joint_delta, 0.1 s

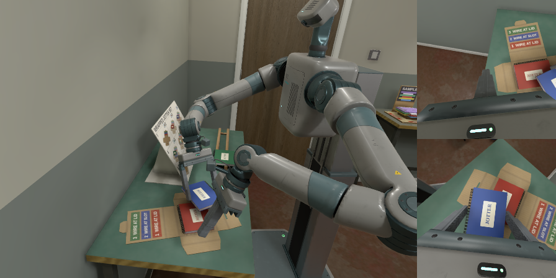R joints 62 7 -82 92 -101 74 142, 479 175 59, -21 39 -89, 89 47 -1, 112. L joints 8 74 -19 133 -132 78 58, 492 447 124, 45 7 -89, 17 -99 0, 0. Torso joints 778. Base. Camera 540 1001 670, -8 -91 -42, -100 6 5

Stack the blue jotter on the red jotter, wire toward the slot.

R492436501438430468626490 L500500500500500499500501 B500500500
